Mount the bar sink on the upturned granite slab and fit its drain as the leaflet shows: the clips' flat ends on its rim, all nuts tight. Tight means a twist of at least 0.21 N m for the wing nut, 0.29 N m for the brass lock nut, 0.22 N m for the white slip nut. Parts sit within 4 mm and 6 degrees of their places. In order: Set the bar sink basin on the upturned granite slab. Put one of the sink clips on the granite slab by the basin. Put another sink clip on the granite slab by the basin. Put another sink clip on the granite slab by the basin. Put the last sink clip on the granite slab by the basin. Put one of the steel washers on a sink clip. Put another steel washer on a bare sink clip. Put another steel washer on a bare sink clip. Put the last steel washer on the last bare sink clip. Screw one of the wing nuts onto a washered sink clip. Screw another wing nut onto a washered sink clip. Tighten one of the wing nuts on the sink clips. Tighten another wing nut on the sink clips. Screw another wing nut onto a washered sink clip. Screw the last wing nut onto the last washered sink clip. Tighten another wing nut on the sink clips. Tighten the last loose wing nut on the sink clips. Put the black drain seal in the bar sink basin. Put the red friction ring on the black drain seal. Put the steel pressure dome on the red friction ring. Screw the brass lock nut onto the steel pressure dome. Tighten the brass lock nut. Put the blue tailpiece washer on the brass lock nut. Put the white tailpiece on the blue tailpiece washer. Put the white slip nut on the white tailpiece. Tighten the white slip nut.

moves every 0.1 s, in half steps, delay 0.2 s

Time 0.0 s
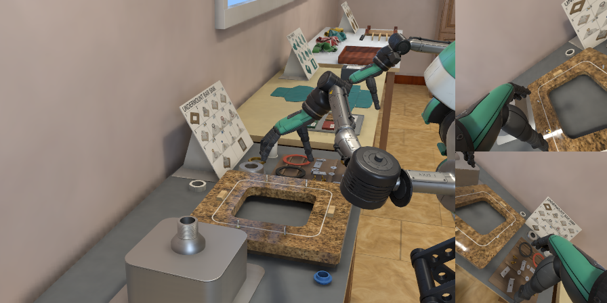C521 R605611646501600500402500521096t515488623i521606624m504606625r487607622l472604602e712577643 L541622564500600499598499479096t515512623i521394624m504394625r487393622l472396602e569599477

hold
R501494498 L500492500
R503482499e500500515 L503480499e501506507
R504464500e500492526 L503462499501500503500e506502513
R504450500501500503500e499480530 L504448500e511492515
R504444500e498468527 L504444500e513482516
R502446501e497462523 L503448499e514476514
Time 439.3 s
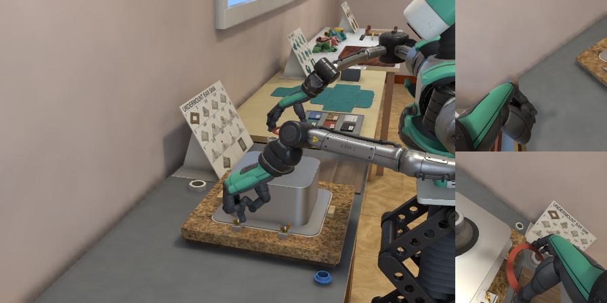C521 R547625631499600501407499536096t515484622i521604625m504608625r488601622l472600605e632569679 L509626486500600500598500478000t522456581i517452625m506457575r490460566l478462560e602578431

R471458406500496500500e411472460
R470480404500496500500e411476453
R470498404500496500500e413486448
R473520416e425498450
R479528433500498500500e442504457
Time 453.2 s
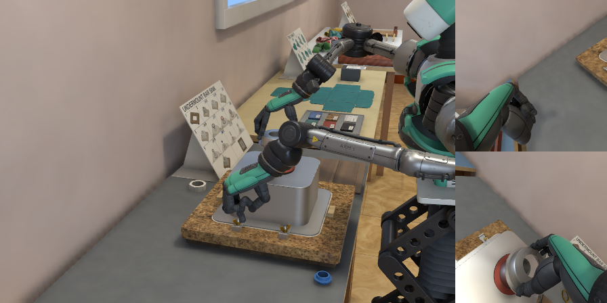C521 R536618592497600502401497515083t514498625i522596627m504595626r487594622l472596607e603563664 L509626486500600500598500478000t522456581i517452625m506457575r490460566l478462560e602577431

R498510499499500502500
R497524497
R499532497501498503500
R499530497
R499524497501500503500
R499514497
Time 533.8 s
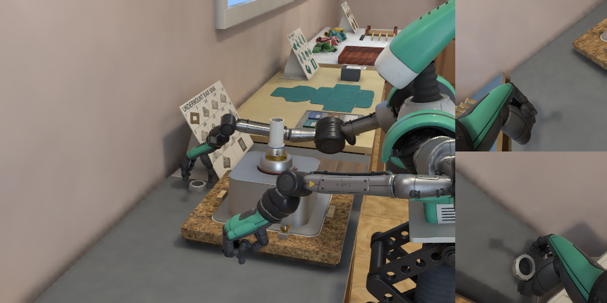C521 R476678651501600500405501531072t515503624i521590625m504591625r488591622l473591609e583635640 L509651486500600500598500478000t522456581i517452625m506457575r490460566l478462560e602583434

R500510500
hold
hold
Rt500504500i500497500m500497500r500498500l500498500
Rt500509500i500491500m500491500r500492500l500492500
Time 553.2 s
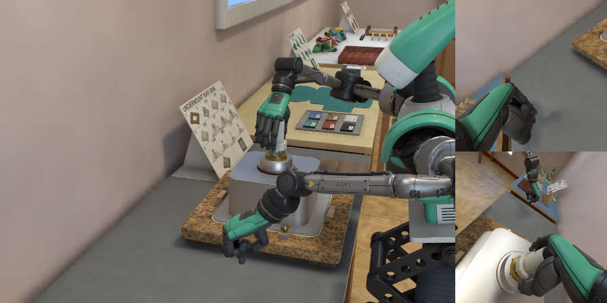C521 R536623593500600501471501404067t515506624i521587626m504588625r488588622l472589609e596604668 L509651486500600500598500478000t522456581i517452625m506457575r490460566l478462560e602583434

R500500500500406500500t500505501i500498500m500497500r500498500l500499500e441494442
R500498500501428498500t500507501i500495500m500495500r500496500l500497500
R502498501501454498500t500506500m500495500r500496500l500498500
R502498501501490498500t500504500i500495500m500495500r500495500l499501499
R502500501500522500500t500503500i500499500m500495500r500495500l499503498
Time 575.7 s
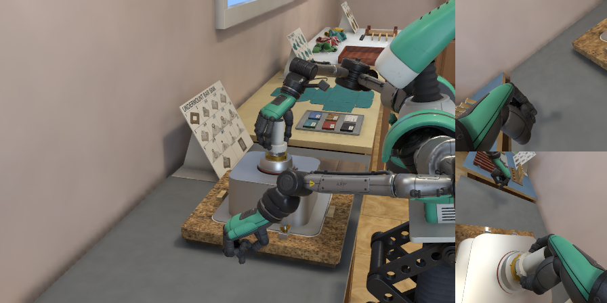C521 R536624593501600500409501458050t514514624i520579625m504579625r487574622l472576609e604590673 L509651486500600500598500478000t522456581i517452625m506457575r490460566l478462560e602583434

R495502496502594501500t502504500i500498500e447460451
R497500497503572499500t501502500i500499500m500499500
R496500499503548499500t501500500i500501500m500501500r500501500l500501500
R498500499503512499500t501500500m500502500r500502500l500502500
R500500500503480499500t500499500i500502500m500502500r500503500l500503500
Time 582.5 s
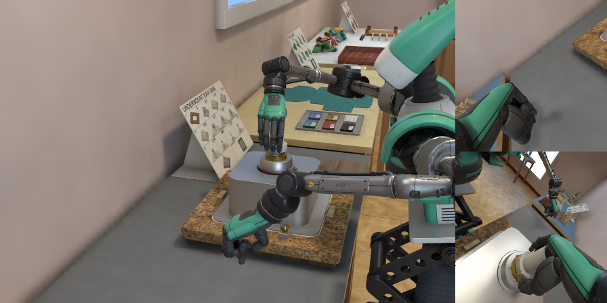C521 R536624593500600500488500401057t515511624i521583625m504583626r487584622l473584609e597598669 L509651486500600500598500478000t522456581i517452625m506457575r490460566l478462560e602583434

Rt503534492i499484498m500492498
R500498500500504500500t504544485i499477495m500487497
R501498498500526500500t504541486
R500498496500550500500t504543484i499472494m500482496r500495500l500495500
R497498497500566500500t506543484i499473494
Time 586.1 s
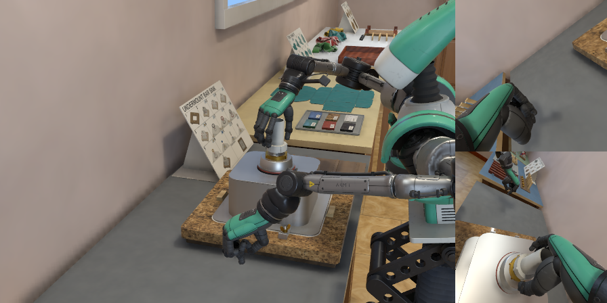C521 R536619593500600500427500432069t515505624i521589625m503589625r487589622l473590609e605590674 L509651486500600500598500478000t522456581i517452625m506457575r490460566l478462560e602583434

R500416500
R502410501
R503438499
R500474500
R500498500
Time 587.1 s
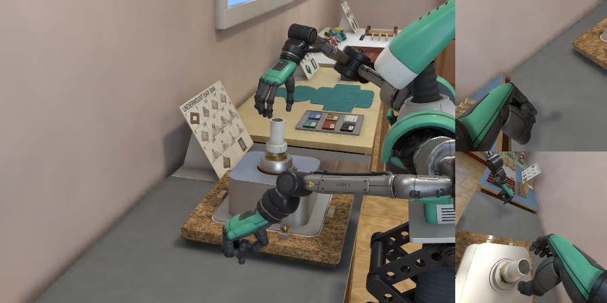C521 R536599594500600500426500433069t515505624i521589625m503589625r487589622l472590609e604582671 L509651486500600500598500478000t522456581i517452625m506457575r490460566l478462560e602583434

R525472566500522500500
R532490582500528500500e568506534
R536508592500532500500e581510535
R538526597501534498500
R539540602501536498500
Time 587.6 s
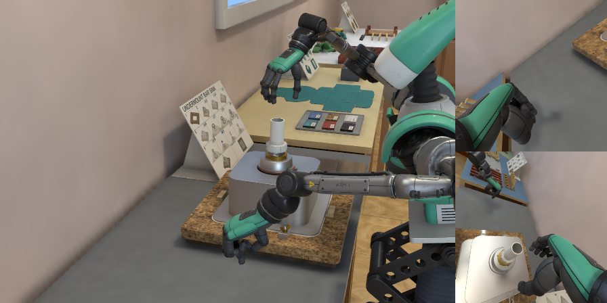C521 R543594611499600500414499450069t515505624i521589625m503589625r487589622l472590609e618583678 L509651486500600500598500478000t522456581i517452625m506457575r490460566l478462560e602583434

R539546602501536498500
R539548602500536500500
R540548600500536500500
R541548603501536498500
R541548603501536498500
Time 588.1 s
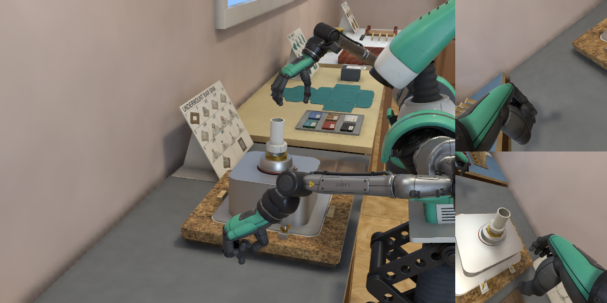C521 R553606636499600499402499479069t515505624i521589625m503589625r487589622l472590609e642592684 L509651486500600500598500478000t522456581i517452625m506457575r490460566l478462560e602583434

R539548602501536498500
R539548602501536498500
R539548602501536498500
R539548602502536501500e571522479
R538548599502536501500
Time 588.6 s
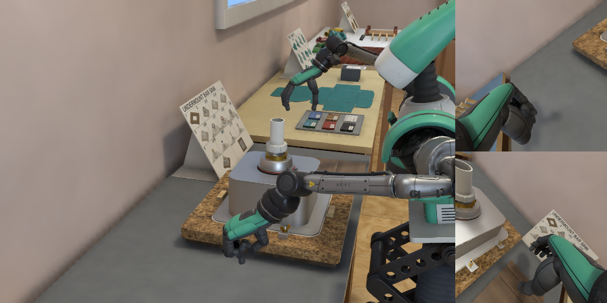C521 R563618662500600499400501510069t515505624i521589625m503589625r487589622l472590609e664599680 L509651486500600500598500478000t522456581i517452625m506457575r490460566l478462560e602583434

R535544590500532500500
R531542577501528498500
R523534556500520500500
R513526538502514501500
R506514517
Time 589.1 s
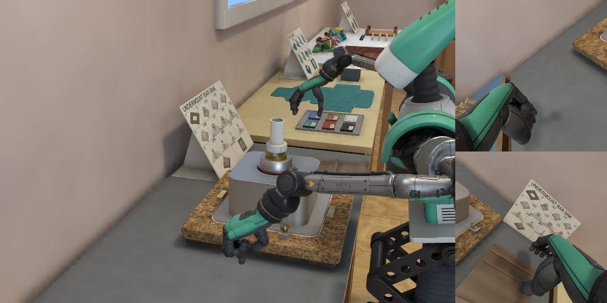C521 R571629683500600499406500535069t515505624i521589625m503589625r487589622l472590609e676602675 L509651486500600500598500478000t522456581i517452625m506457575r490460566l478462560e602583434

hold
hold
hold
hold
hold
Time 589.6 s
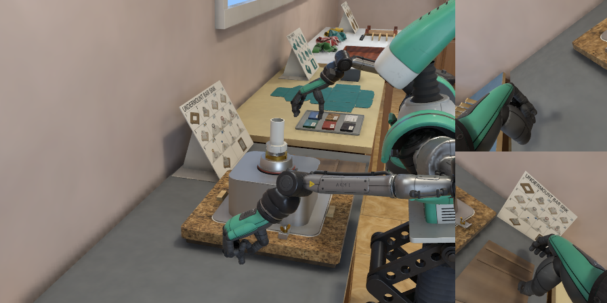C521 R572631685500600500407500538069t515505624i521589625m503589625r487589622l472590609e677602675 L509651486500600500598500478000t522456581i517452625m506457575r490460566l478462560e602583434

hold
hold
hold
hold
hold
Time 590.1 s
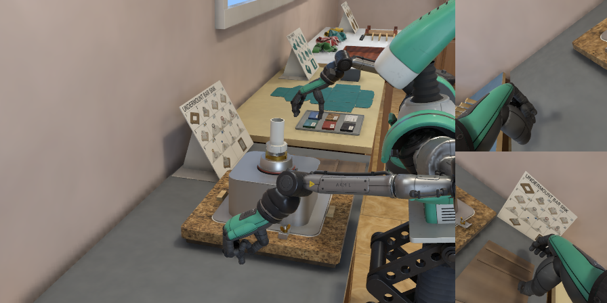C521 R572631685500600500407500538069t515505624i521589625m503589625r487589622l472590609e677602675 L509651486500600500598500478000t522456581i517452625m506457575r490460566l478462560e602583434

done
